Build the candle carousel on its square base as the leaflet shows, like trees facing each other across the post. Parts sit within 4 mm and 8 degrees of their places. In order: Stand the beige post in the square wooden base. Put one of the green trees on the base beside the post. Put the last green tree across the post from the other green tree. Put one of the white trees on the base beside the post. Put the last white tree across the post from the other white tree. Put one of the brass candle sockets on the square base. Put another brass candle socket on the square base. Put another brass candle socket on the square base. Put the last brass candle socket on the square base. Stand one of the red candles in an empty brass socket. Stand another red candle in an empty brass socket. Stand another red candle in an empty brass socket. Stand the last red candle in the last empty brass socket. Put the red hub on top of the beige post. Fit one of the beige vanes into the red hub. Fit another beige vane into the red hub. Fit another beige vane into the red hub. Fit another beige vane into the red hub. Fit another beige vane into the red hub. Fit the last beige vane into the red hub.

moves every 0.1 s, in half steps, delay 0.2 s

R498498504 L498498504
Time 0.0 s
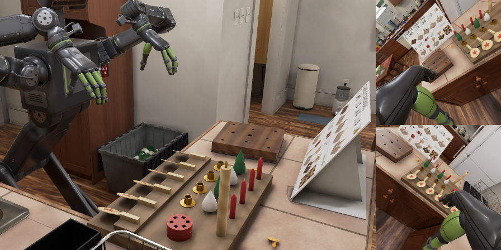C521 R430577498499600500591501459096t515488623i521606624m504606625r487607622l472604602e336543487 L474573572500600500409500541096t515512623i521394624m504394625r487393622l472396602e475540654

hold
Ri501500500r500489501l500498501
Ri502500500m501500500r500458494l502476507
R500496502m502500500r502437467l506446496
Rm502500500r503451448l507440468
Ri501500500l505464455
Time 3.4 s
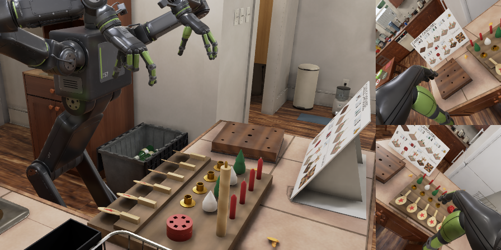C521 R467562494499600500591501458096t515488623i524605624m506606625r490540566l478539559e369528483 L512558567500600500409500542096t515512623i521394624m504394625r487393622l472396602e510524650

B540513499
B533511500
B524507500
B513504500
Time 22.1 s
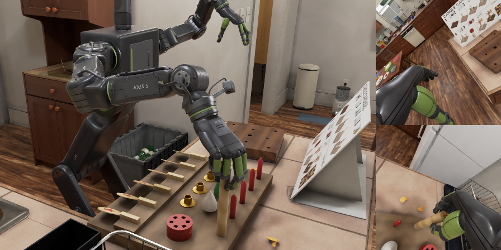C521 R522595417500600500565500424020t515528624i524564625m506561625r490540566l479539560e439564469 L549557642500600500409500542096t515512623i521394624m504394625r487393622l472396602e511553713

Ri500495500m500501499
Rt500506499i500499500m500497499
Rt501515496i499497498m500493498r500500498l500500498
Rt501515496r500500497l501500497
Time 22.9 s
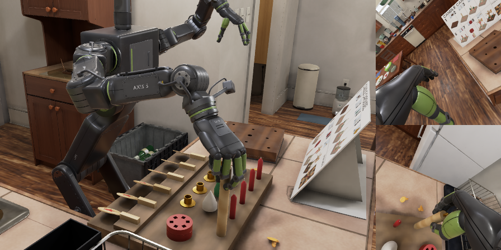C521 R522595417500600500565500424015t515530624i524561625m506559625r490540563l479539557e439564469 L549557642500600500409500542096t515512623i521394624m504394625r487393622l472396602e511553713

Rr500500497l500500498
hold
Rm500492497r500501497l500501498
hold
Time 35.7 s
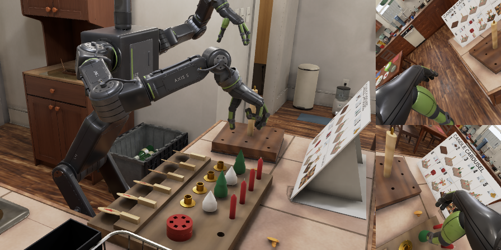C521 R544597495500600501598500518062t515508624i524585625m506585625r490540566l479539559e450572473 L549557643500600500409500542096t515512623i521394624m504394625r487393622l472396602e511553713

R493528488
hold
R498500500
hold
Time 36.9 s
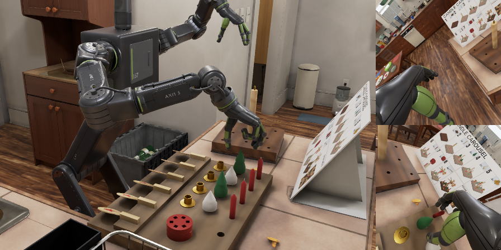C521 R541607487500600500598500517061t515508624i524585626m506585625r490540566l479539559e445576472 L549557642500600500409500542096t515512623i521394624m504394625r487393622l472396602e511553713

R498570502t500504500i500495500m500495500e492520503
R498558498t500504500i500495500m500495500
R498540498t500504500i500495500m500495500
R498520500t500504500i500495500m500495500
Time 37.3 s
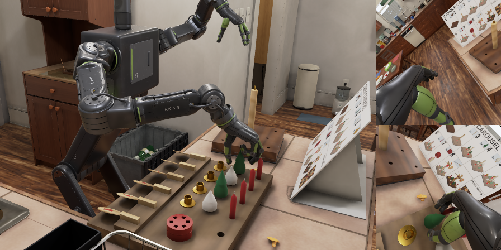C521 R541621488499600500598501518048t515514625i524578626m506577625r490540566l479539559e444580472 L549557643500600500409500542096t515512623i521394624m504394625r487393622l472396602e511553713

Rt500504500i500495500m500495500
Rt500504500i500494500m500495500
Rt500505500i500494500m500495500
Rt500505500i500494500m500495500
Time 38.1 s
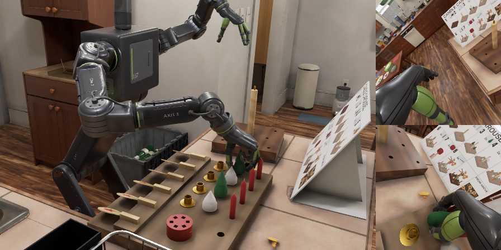C521 R541624488500600500598500518031t515521625i524567626m506566626r490540566l479539559e443582473 L549557643500600500409500542096t515512623i521394624m504394625r487393622l472396602e511553713

Rt502521495i498489497m500491497r500500497l501500497
Rr500500497
R498498500r500500497l501501498
Rr500500497l500500498
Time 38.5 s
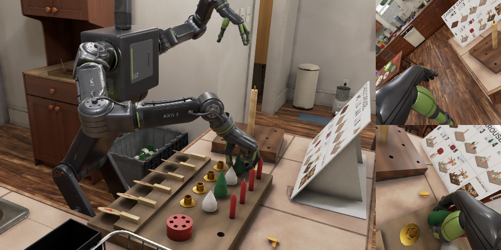C521 R541625488500600500598500518028t515523624i524567626m506566625r490540563l479539556e443582473 L549557642500600500409500542096t515512623i521394624m504394625r487393622l472396602e511553713

Ri499488497r500500497l500500498
R498496500r500501497l500500498
R498488500
R498476500i498489497r500501498l500501498
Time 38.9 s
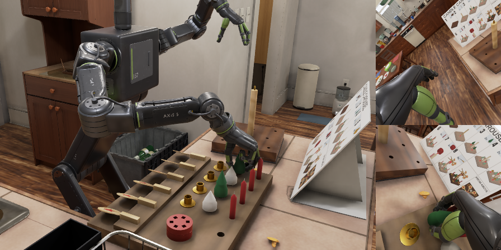C521 R541625488500600500598500517028t515523624i524567626m506566625r490540559l479539554e443582473 L549557643500600500409500542096t515512623i521394624m504394625r487393622l472396602e511553713

R498468502
R498464504
R501462514r499501499l500501499
R506462530
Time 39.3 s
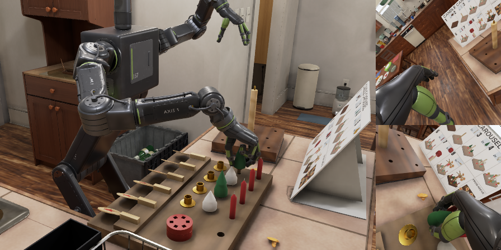C521 R541620488500600500598500517028t515523624i524566626m506566625r490541557l478540552e443581472 L549557642500600500409500542096t515512623i521394624m504394625r487393622l472396602e511553713

R514462553
R519468571r500502499
R524476585
R525482592502498500500
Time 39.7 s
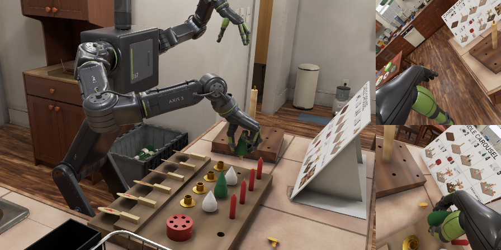C521 R544612497500600500598500517028t515523624i524566626m506566625r490542556l478541551e447579473 L549557642500600500409500542096t515512623i521394624m504394625r487393622l472396602e511553713

R525488596e554498522
R525494596e556498526
R525498592e556502530
R522502589502500498500e555506534
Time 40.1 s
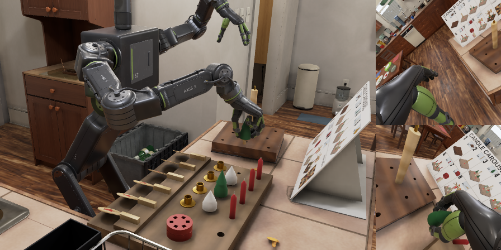C521 R549609517500600501598500518028t515523624i524566626m506566625r490543556l478541551e457578477 L549557643500600500409500542096t515512623i521394624m504394625r487393622l472396602e511553713

R517510575
R512518557
R506524534
R503524516
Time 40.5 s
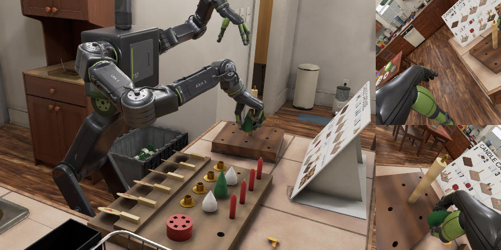C521 R553611535500600501598499518028t515523624i524566626m506566625r490543556l478541551e468580484 L549557643500600500409500542096t515512623i521394624m504394625r487393622l472396602e511553713

R498514504
hold
hold
hold
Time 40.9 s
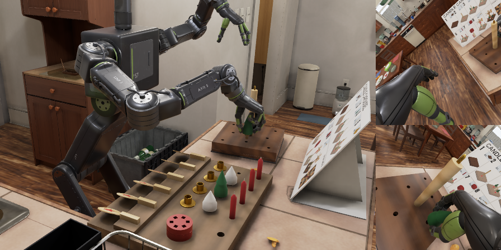C521 R554615539500600501598499518028t515523624i524566626m506566625r490543556l478541551e471582487 L549557643500600500409500542096t515512623i521394624m504394625r487393622l472396602e511553713

R496502500
R496508502
R496510500
R496508498
R498508496t503520495
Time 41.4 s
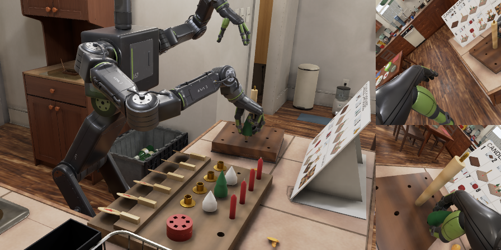C521 R554617539500600502598499518028t515523624i524566626m506566625r490543556l478541551e470583487 L549557643500600500409500542096t515512623i521394624m504394625r487393622l472396602e511553713

R500508496
R500506498
R498504500
hold
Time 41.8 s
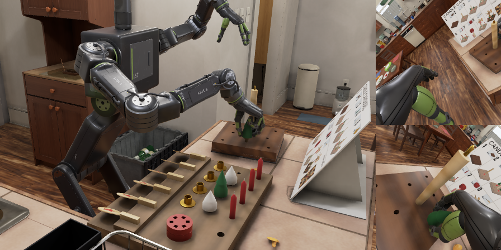C521 R554619539500600502598499518028t516523624i524566626m506566625r490543556l478541551e470584487 L549557643500600500409500542096t515512623i521394624m504394625r487393622l472396602e511553713

hold
hold
R498506500
R496514500
R496512500
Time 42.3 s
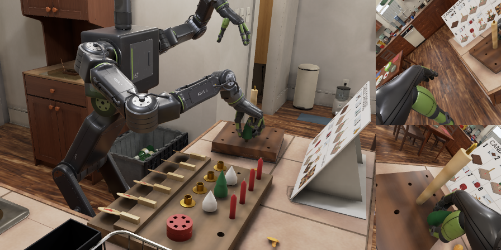C521 R554619539501600502598499518028t516523624i524566626m506566625r490543556l478541551e470584487 L549557643500600500409500542096t515512623i521394624m504394625r487393622l472396602e511553713

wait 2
Rt502516497i498491498m500494498
R498500498t501505499i499497499m500498499
Rt500499500i500501500m500501500
Rt500497500i500503500m500503500
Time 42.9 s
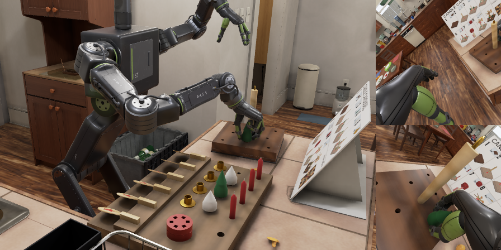C521 R554622539501600502598499518029t516523624i524567626m507566625r490543556l478541551e470586487 L549557643500600500409500542096t515512623i521394624m504394625r487393622l472396602e511553713

Rt500496500i500505500m500505500
Rt500484500i500519499m500518500r500498504l500500503
Rt500487499i500516499m500516500r500499503l500499503
Rt499493500r500498506l501498506
Ri500502500r500499504l501499503
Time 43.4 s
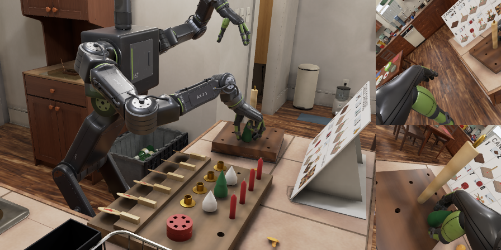C521 R554622539500600502598499518045t516515625i524575626m507575625r490543557l478541552e470586487 L549557643500600500409500542096t515512623i521394624m504394625r487393622l472396602e511553713

Rr500500504l500500503
R498496500r500500502l500500502
R498480500r500500502
R498460498r500500502
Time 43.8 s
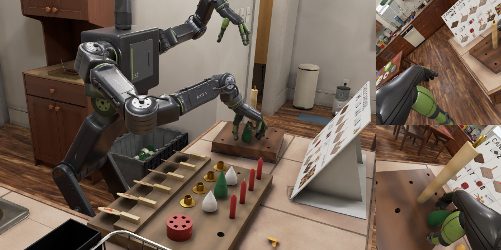C521 R554622539501600502598499518062t515508625i524586625m507585625r490541563l478540557e470586487 L549557643500600500409500542096t515512623i521394624m504394625r487393622l472396602e511553713

R498444500r500500502l501500501
R496436500r500499501
R496440498r500499501e510466497
R493448490e506468496
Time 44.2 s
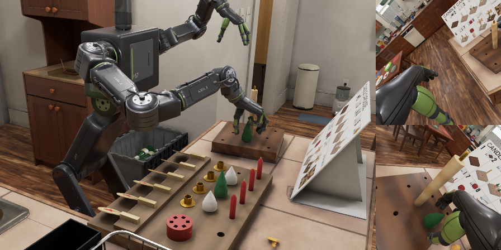C521 R554615539501600502598499518062t515508625i524585625m507585625r490541565l478540559e471583487 L549557643500600500409500542096t515512623i521394624m504394625r487393622l472396602e511553713

R488456473498500500500
R481462455496500500500
R469470430496500500500
R462474411494500498500
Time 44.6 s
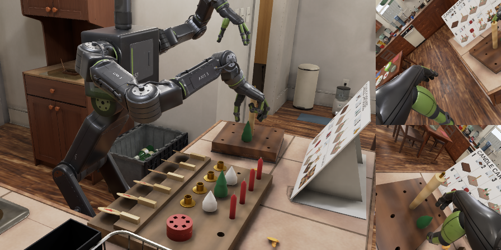C521 R554603536501600501598499518062t515508625i524585625m507585625r490540566l479540559e471576485 L549557643500600500409500542096t515512623i521394624m504394625r487393622l472396602e511553713

R459482403492500499500
R459488401492500499500
R459492401492500501500
R457494399492500501500e434488473
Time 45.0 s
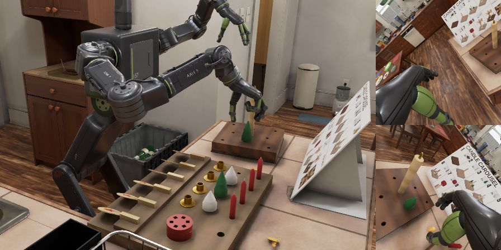C521 R547598518502600496598499518062t515508625i524585625m507585625r490540566l479540559e460574478 L549557642500600500409500542096t515512623i521394624m504394625r487393622l472396602e511553713

R457496399492500499500e434490477
R459498399492500499500e441492482
R459502399492500499500
R459504401492500499500
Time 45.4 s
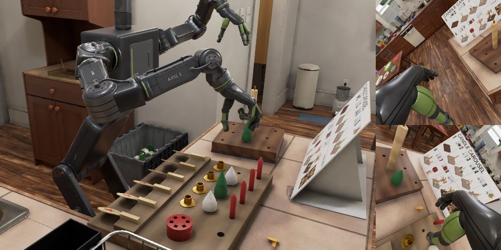C521 R539597496502599490598500518062t515508625i524585625m507585625r490540566l479540559e446572471 L549557643500600500409500542096t515512623i521394624m504394625r487393622l472396602e511554713

R457508401492502499500
R459514403492502499500
R464520414492500501500
R471526430494500500500
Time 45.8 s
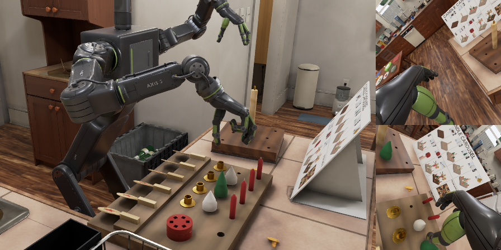C521 R531599473503599484598500518062t515508625i524585625m507585625r490540566l479540559e434571468 L549557642500600500409500542096t515512623i521394624m504394625r487393622l472396602e511553713

R481530453496500500500
R488528475
R493516492
hold
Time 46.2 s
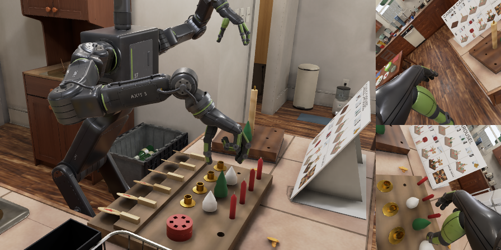C521 R525604457503598481598500518062t515508625i524585625m507585625r490540566l479540559e427572468 L549557642500600500409500542096t515512623i521394624m504394625r487393622l472396602e511553713

R498498502
hold
R498502500t500504500i500495500m500495500
R498520502
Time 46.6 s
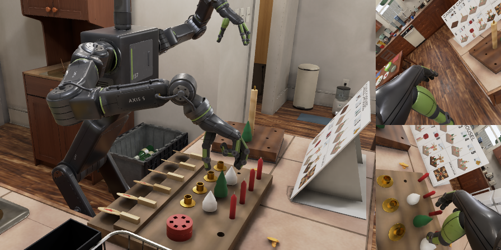C521 R525607456503598480598500518062t515508625i524585625m507585625r490540566l479540559e427573468 L549557642500600500409500542096t515512623i521394624m504394625r487393622l472396602e511553713

R498540502t500504500i500495500m500495500
R498558500t500504500i500495500m500495500
R498568500498500498500t500504500i500495500m500495500e492514503
R498558502t500504500i500495500m500495500
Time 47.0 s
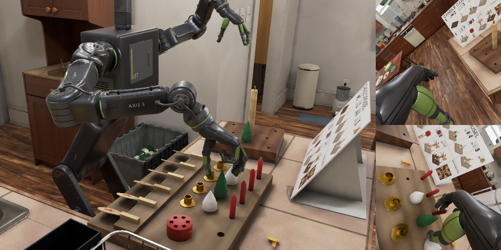C521 R525613456503598480598500518053t515512625i524580625m507580625r490540566l479540559e426574468 L549557642500600500409500542096t515512623i521394624m504394625r487393622l472396602e511553713

R498540500t500504500i500495500m500495500
R498520500t500504500i500495500m500495500
R498504502t500505500i500495500m500495500
Rt500505500i500495500m500495500
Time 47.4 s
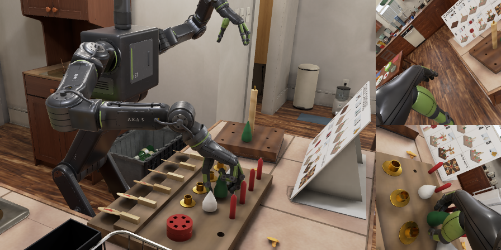C521 R525625456504598479598500518041t515517625i524573625m506573625r490540566l479540559e425577469 L549557642500600500409500542096t515512623i521394624m504394625r487393622l472396602e511553713

Rt500505500i500495500m500495500
Rt500505500i500495500m500495500
Rt500502499i499499500m500499500
Rt501510498i499496499m500497499r500500499
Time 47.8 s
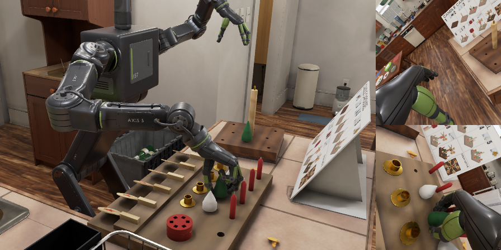C521 R525625456504598479598500518031t515522625i524568626m506568625r490540566l479540559e425577469 L549557642500600500409500542096t515512623i521394624m504394625r487393622l472396602e511553713

Rt501518496i499493498m499494497r500500497l500500497
Rt502521494i499490497m499491496
Rr500500497
Rt502521495i498488497m500490497r500500497l501501498
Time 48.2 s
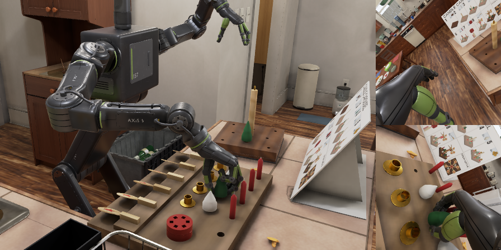C521 R525625456504598479598500518029t515524624i524568626m506567625r490540564l479540557e425577469 L549557642500600500409500542096t515512623i521394624m504394625r487393622l472396602e511553713

Rr500500497l501501498
Rr500500497l500501498
hold
R498496500r500501497l500500498
